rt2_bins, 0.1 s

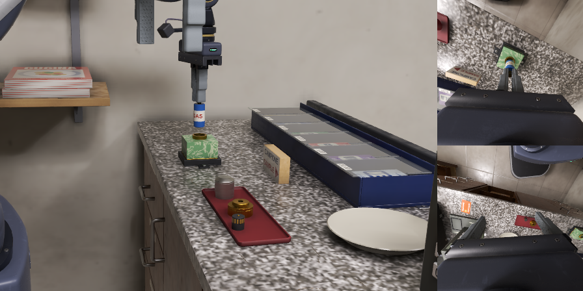R 306 -267 309, 0 0 -100, 0 100 0, 110. L 619 203 149, 0 0 -100, 0 100 0, 7. Camera 10 -859 348, 51 82 -25, 85 -52 3

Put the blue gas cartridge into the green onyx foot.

0 128 128 128 128 128 128 0 129 128 125 128 128 128 255
